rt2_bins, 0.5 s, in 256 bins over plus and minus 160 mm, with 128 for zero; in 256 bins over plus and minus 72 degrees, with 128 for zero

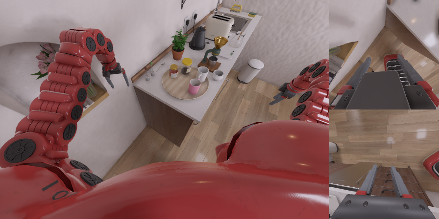R 417 -729 129, 12 -19 -97, -62 76 -22, 40. L 655 168 178, 0 0 -100, 0 -100 0, 80. Camera 151 -14 669, 51 -9 -86, -17 -98 0

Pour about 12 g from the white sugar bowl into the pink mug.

0 206 145 118 106 132 177 128 128 128 128 128 128 128 0
